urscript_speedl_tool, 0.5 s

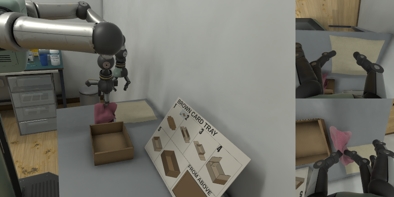R -179 515 941, -5 99 16, -30 -16 94, 1, tips 0 -14 145, 23 77 145, 0 5 146, -23 77 145. L -136 554 1209, 0 100 0, 94 0 34, 45, tips 0 32 145, 23 -102 129, 0 -30 146, -23 -102 129. Base. Camera 670, 3 45 89, 100 -8 0

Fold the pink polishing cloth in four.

speedl(in_tool([0.001, -0.102, 0.026, -0.17, 0.00, 0.00]), a=5) # right
rq_move(255) # right
set_thumb([0.000, 0.000, 0.000]) # right
set_index([0.000, 0.000, 0.000]) # right
set_middle([0.000, 0.000, 0.000]) # right
set_ring([0.000, 0.000, 0.000]) # right
speedl(in_tool([-0.001, 0.000, 0.000, 0.00, 0.00, 0.00]), a=5) # left
rq_move(164) # left
set_thumb([0.000, 0.000, 0.000]) # left
set_index([0.000, 0.000, 0.000]) # left
set_middle([0.000, 0.000, 0.000]) # left
set_ring([0.000, 0.000, 0.000]) # left
set_base([0.000, 0.000, 0.000])
